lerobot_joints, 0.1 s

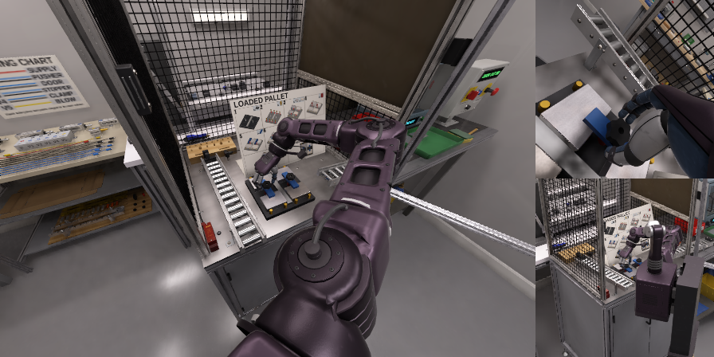R joints 66 100 -82 87 133 -70 -89, 320 -467 65, 0 0 -100, 44 90 0, 41, tips 13 12 105, 20 66 105, 5 65 105, -8 33 55, -18 33 50. Torso joints 689. Base. Head -60 43. Camera 91 -76 515, 36 -63 -68, -87 -50 0
{"j1.pos": 66.0, "j2.pos": 99.6, "j3.pos": -82.2, "j4.pos": 86.9, "j5.pos": 133.3, "j6.pos": -69.5, "j7.pos": -89.3, "grip.pos": 50, "thumb_x.pos": 12.7, "thumb_y.pos": 12.3, "thumb_z.pos": 104.7, "index_x.pos": 19.5, "index_y.pos": 65.6, "index_z.pos": 105.4, "middle_x.pos": 5.1, "middle_y.pos": 65.2, "middle_z.pos": 104.9, "ring_x.pos": -8.2, "ring_y.pos": 33.4, "ring_z.pos": 54.9, "little_x.pos": -18.1, "little_y.pos": 32.7, "little_z.pos": 49.7, "t1.pos": 689.0, "forward.pos": 0.0, "left.pos": 0.0, "turn_left.pos": 0.0, "pan.pos": -60.2, "tilt.pos": 43.0}

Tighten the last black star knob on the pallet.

{"j1.pos": 66.0, "j2.pos": 98.8, "j3.pos": -82.1, "j4.pos": 85.8, "j5.pos": 133.3, "j6.pos": -71.3, "j7.pos": -91.4, "grip.pos": 53, "thumb_x.pos": 12.8, "thumb_y.pos": 10.9, "thumb_z.pos": 104.6, "index_x.pos": 19.5, "index_y.pos": 66.6, "index_z.pos": 105.1, "middle_x.pos": 5.1, "middle_y.pos": 67.1, "middle_z.pos": 105.7, "ring_x.pos": -9.0, "ring_y.pos": 33.5, "ring_z.pos": 55.3, "little_x.pos": -17.9, "little_y.pos": 32.7, "little_z.pos": 49.6, "t1.pos": 689.0, "forward.pos": 0.1, "left.pos": -0.1, "turn_left.pos": 0.0, "pan.pos": -60.2, "tilt.pos": 43.0}
